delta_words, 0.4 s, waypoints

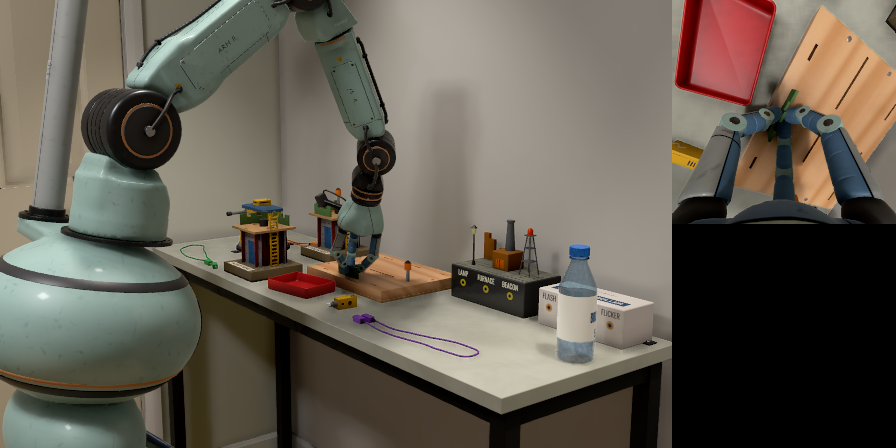R 26 390 1637, -19 94 29, 82 -1 57, 2, tips 0 -11 146, 7 5 145, -7 4 146. Camera 1121, 0 18 98, 100 1 0

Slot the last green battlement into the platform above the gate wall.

R up 3 open 36t500531478i467481466m534480465
